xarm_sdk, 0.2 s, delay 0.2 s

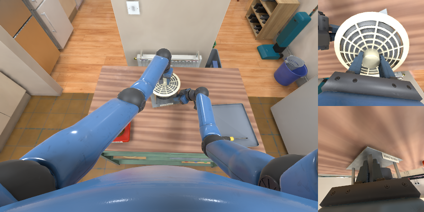R 620 -130 44, 37 52 -77, -81 58 0, 15. L 680 -45 157, 13 -5 -99, 39 92 0, 46. Base. Head -1 61. Camera 97 -1 873, 49 -1 -87, -2 -100 0
right.set_servo_cartesian([620.4, -129.7, 44.0, 180.0, 39.4, -125.5])
right.set_gripper_position(133)
left.set_servo_cartesian([679.7, -45.5, 156.5, 180.0, 7.8, 157.2])
left.set_gripper_position(414)
base.move(0.0, 0.0, 0.0)
head.move(-1.1, 60.8)

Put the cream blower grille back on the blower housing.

right.set_servo_cartesian([620.7, -130.7, 43.7, 179.4, 39.1, -126.3])
right.set_gripper_position(359)
left.set_servo_cartesian([679.0, -46.1, 156.3, 180.0, 7.8, 157.2])
left.set_gripper_position(559)
base.move(0.1, -0.2, 0.0)
